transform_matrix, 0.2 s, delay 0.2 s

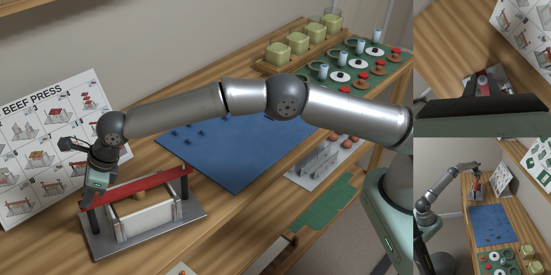R 850 -40 143, 44 2 -90, 3 -100 -1, 25. Base. Camera 624 676 892, -7 -77 -63, -99 10 -1
matrix: 0.899 0.031 0.436 0.850 0.026 -0.999 0.018 -0.040 0.437 -0.005 -0.900 0.143; gripper: 0.025
base: 0.000 0.000 0.000

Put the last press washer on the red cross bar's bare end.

matrix: 0.903 0.031 0.429 0.848 0.026 -0.999 0.019 -0.042 0.429 -0.006 -0.903 0.154; gripper: 0.038
base: 0.000 0.000 0.001
